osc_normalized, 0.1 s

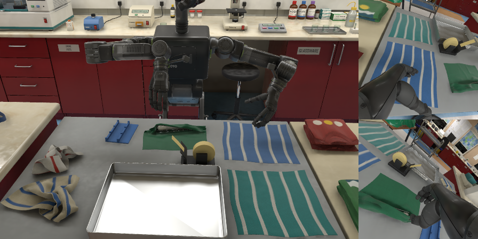R 527 -52 936, 0 0 -100, 100 -1 0, 43, tips 15 18 124, 21 76 125, 4 76 125, -12 77 122, -28 79 109. L 491 316 890, -11 -76 -64, -89 -21 41, 96, tips 15 12 123, 21 -104 125, 4 -106 125, -12 -107 122, -28 -104 102. Base. Camera 1634 68 1520, -86 -4 -51, -5 100 0

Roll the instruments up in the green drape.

[0.000, 0.000, 0.000, 0.000, 0.000, 0.000, 0.10, 0.000, 0.000, 0.000, 0.000, 0.000, 0.000, 0.000, 0.000, 0.000, 0.000, 0.000, 0.000, 0.000, 0.000, 0.000, 0.038, -0.084, 0.006, 0.038, -0.060, -0.117, -1.00, 0.000, 0.000, 0.000, 0.000, 0.000, 0.000, 0.000, 0.000, 0.000, 0.000, 0.000, 0.000, 0.000, 0.000, 0.000, 0.000, 0.000, 0.000]
